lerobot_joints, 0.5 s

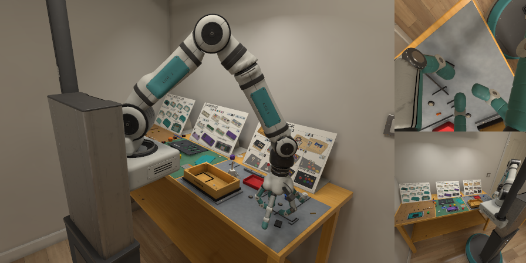R joints 50 38 112 0 31 -132, 374 -372 936, 0 0 -100, 13 99 0, 34, tips 0 -25 133, 113 -37 129, 15 21 133, -15 20 133, -113 -37 129. Torso joints 793. Base. Camera -334 -662 1465, 69 66 -31, 69 -72 1
{"j1.pos": 49.9, "j2.pos": 37.6, "j3.pos": 111.6, "j4.pos": 0.0, "j5.pos": 30.8, "j6.pos": -132.4, "grip.pos": 22, "thumb_x.pos": 0.0, "thumb_y.pos": -25.3, "thumb_z.pos": 132.6, "index_x.pos": 112.6, "index_y.pos": -36.8, "index_z.pos": 129.3, "middle_x.pos": 14.5, "middle_y.pos": 20.5, "middle_z.pos": 132.8, "ring_x.pos": -14.9, "ring_y.pos": 20.0, "ring_z.pos": 132.9, "little_x.pos": -112.9, "little_y.pos": -36.7, "little_z.pos": 129.1, "t1.pos": 792.7, "forward.pos": 0.0, "left.pos": 0.0, "turn_left.pos": 0.0}

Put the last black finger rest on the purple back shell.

{"j1.pos": 48.7, "j2.pos": 39.4, "j3.pos": 109.2, "j4.pos": 2.4, "j5.pos": 30.7, "j6.pos": -144.0, "grip.pos": 22, "thumb_x.pos": 0.0, "thumb_y.pos": -25.3, "thumb_z.pos": 132.7, "index_x.pos": 112.9, "index_y.pos": -37.0, "index_z.pos": 129.1, "middle_x.pos": 14.7, "middle_y.pos": 20.2, "middle_z.pos": 132.8, "ring_x.pos": -15.0, "ring_y.pos": 20.1, "ring_z.pos": 132.8, "little_x.pos": -113.3, "little_y.pos": -36.3, "little_z.pos": 128.6, "t1.pos": 792.6, "forward.pos": 0.0, "left.pos": -0.2, "turn_left.pos": 0.0}
